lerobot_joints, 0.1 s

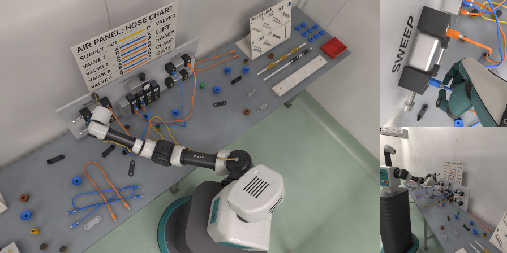R joints 62 4 44 -5 -87 142, 714 -303 1087, 73 24 -64, -45 -54 -71, 3, tips 18 34 106, 18 60 107, 7 43 71, -10 41 62, -22 40 55. Torso joints 462. Base. Camera 245 167 2301, -1 -44 -90, -97 -21 11
{"j1.pos": 61.6, "j2.pos": 3.5, "j3.pos": 44.3, "j4.pos": -5.4, "j5.pos": -87.3, "j6.pos": 142.2, "grip.pos": 3, "thumb_x.pos": 17.7, "thumb_y.pos": 33.9, "thumb_z.pos": 106.5, "index_x.pos": 18.4, "index_y.pos": 59.7, "index_z.pos": 107.2, "middle_x.pos": 6.7, "middle_y.pos": 43.2, "middle_z.pos": 71.0, "ring_x.pos": -9.8, "ring_y.pos": 40.9, "ring_z.pos": 62.0, "little_x.pos": -21.5, "little_y.pos": 40.5, "little_z.pos": 54.8, "t1.pos": 462.2, "forward.pos": 0.0, "left.pos": 0.0, "turn_left.pos": 0.0}

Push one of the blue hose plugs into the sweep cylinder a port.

{"j1.pos": 61.5, "j2.pos": 3.5, "j3.pos": 44.4, "j4.pos": -5.4, "j5.pos": -87.4, "j6.pos": 142.1, "grip.pos": 13, "thumb_x.pos": 17.8, "thumb_y.pos": 27.9, "thumb_z.pos": 106.5, "index_x.pos": 17.6, "index_y.pos": 67.0, "index_z.pos": 107.6, "middle_x.pos": 5.7, "middle_y.pos": 43.2, "middle_z.pos": 73.0, "ring_x.pos": -9.8, "ring_y.pos": 40.9, "ring_z.pos": 64.0, "little_x.pos": -21.2, "little_y.pos": 39.7, "little_z.pos": 56.1, "t1.pos": 462.2, "forward.pos": 0.0, "left.pos": 0.0, "turn_left.pos": 0.0}
